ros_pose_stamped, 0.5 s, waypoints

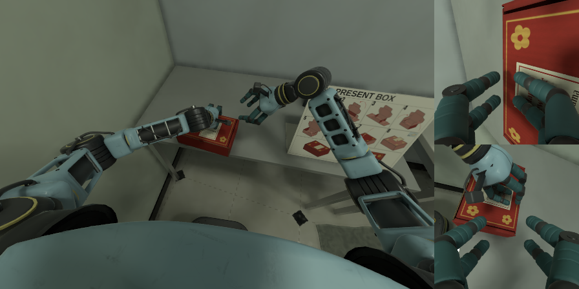R 522 -42 986, 24 62 -74, 95 1 31, 50, tips 19 -33 131, 19 33 131, -19 33 131, -19 -33 131. L 572 81 884, 73 -14 -67, -66 12 -74, 17, tips 18 17 131, 19 -16 131, -19 -16 131, -19 16 131. Base. Head 8 58. Camera 119 9 1372, 53 8 -85, 14 -99 0
right_pose: {position: {x: 0.5216, y: -0.0419, z: 0.9859}, orientation: {x: -0.618, y: -0.700, z: -0.335, w: 0.126}}
right_gripper: {position: 0.0495}
right_thumb: {thumb_x: 0.0187, thumb_y: -0.0331, thumb_z: 0.1312}
right_index: {index_x: 0.0186, index_y: 0.0326, index_z: 0.1310}
right_middle: {middle_x: -0.0186, middle_y: 0.0325, middle_z: 0.1312}
right_ring: {ring_x: -0.0186, ring_y: -0.0325, ring_z: 0.1311}
left_pose: {position: {x: 0.5720, y: 0.0811, z: 0.8839}, orientation: {x: -0.583, y: 0.704, z: -0.315, w: 0.257}}
left_gripper: {position: 0.0165}
left_thumb: {thumb_x: 0.0185, thumb_y: 0.0167, thumb_z: 0.1310}
left_index: {index_x: 0.0186, index_y: -0.0161, index_z: 0.1311}
left_middle: {middle_x: -0.0186, middle_y: -0.0158, middle_z: 0.1311}
left_ring: {ring_x: -0.0186, ring_y: 0.0165, ring_z: 0.1309}
base: {forward: 0.0000, left: 0.0000, turn_left: 0.000}
head: {pan: 0.141, tilt: 1.010}

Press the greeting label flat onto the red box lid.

right_pose: {position: {x: 0.5236, y: -0.0414, z: 0.9846}, orientation: {x: -0.618, y: -0.700, z: -0.334, w: 0.126}}
right_gripper: {position: 0.0501}
right_thumb: {thumb_x: 0.0187, thumb_y: -0.0333, thumb_z: 0.1312}
right_index: {index_x: 0.0186, index_y: 0.0328, index_z: 0.1311}
right_middle: {middle_x: -0.0186, middle_y: 0.0327, middle_z: 0.1312}
right_ring: {ring_x: -0.0186, ring_y: -0.0329, ring_z: 0.1311}
left_pose: {position: {x: 0.5568, y: 0.0801, z: 0.9051}, orientation: {x: -0.582, y: 0.698, z: -0.331, w: 0.254}}
left_gripper: {position: 0.0201}
left_thumb: {thumb_x: 0.0182, thumb_y: 0.0194, thumb_z: 0.1329}
left_index: {index_x: 0.0186, index_y: -0.0160, index_z: 0.1315}
left_middle: {middle_x: -0.0186, middle_y: -0.0157, middle_z: 0.1312}
left_ring: {ring_x: -0.0186, ring_y: 0.0225, ring_z: 0.1339}
base: {forward: -0.0001, left: 0.0000, turn_left: 0.000}
